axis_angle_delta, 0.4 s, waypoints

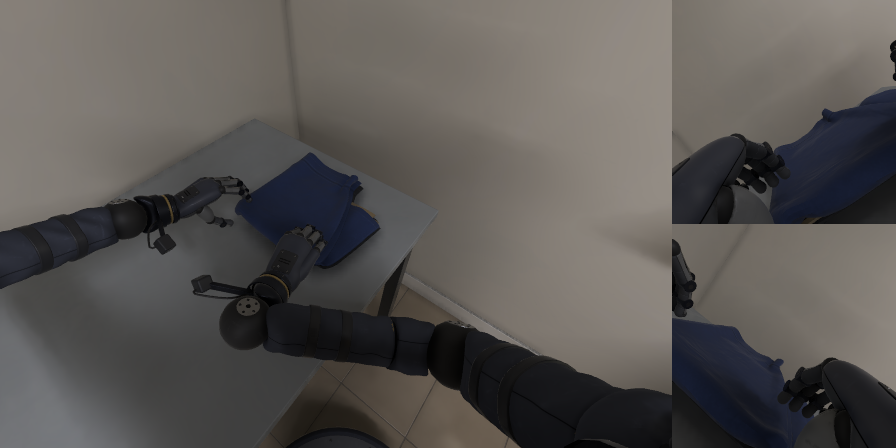R 496 36 878, 51 -21 -83, 73 -40 55, 53, tips 15 13 124, 21 81 126, 4 81 126, -13 82 121, -28 84 109. L 633 179 878, 30 -47 -83, -54 63 -56, 55, tips 15 -12 124, 21 -81 125, 4 -82 125, -12 -82 122, -28 -85 109. Base. Head -5 50. Camera 127 -6 1409, 64 -6 -77, -9 -100 0

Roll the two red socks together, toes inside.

right position: -1.9 1.7 1.0; rotation: 0.23 0.51 0.83 15.3; gripper: 5.4; thumb: 0.0 -0.1 0.0; index: 0.0 0.0 0.0; middle: 0.0 0.1 0.0; ring: 0.0 0.1 0.0; little: 0.0 0.0 0.0
left position: -1.4 1.6 1.0; rotation: 0.69 0.64 0.35 9.5; gripper: 5.6; thumb: 0.0 0.1 0.0; index: 0.0 -0.1 0.0; middle: 0.0 -0.1 0.0; ring: 0.0 -0.1 0.0; little: 0.0 0.0 0.0
base: 0.0 0.0 0.0
